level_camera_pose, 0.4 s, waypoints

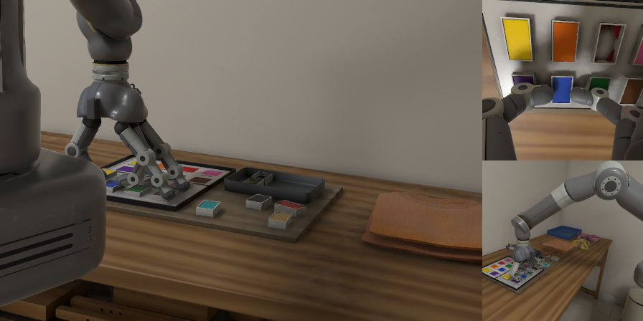R -199 346 1201, 3 100 -1, 94 -3 -34, 20, tips 0 -24 158, 30 116 164, 0 20 160, -30 117 163. Camera 374, 1 24 97, 100 -6 0
R450587550503600499594497466020t500500500i500500500m500500500r500500500

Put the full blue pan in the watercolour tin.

R450585550503600499594497466027t500496500m500504500
